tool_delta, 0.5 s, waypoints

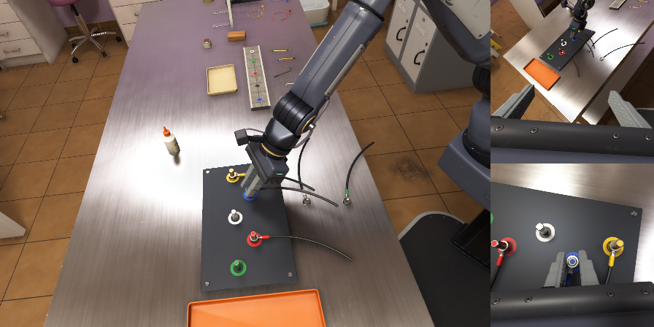R -59 613 419, -50 84 -20, -37 0 93, 19. L 355 346 134, -70 60 40, 68 36 64, 110. Camera 654, -8 78 63, 99 11 0

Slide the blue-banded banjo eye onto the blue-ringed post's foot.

R492500512500500500481 L500501500500500500500
